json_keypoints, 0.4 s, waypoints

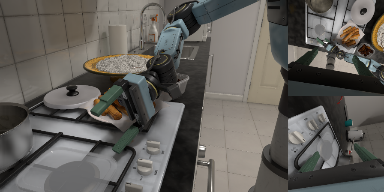R 382 128 91, 33 87 -38, 13 35 93, 110. L 422 15 394, 0 0 -100, 0 -100 0, 110. Camera 203 464 322, 28 -88 -38, -96 -29 -1
{"right": {"points": [343.1, 24.3, 136.6, 373.9, 105.2, 31.1, 390.9, 151.3, 151.4]}, "left": {"points": [421.6, 14.6, 514.4, 421.6, -50.4, 394.4, 421.6, 79.6, 394.4]}}

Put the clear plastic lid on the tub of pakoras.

{"right": {"points": [342.4, 23.6, 104.9, 373.1, 104.5, -0.7, 390.2, 150.6, 119.7]}, "left": {"points": [421.5, 14.5, 514.4, 421.5, -50.5, 394.4, 421.5, 79.5, 394.5]}}
